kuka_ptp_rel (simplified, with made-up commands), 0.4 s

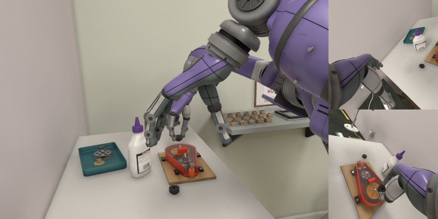R joints 150 55 -109 127 -95 52 -145, 462 -98 980, 0 0 -100, 75 66 -1, 10, tips 15 30 124, 15 67 125, 7 44 63, -10 42 56. L joints -43 105 112 118 91 -89 32, 458 285 1108, 0 0 -100, -98 20 0, 96, tips 15 12 123, 21 -106 124, 4 -106 125, -13 -107 122. Torso joints 349. Base. Camera 491 721 1261, 1 -97 -23, -100 0 -5

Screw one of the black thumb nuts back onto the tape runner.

R: PTP_REL {A1 -1.66, A2 -0.85, A3 0.83, A4 -1.03, A5 2.50, A6 -1.86, A7 -6.86}
R: GRIP(0.0)
R: SET_middle({middle_x 0.0, middle_y 1.0, middle_z 0.3})
L: PTP_REL {A1 -0.01, A2 -0.07, A3 0.01, A4 0.00, A5 0.03, A6 0.02, A7 -0.06}
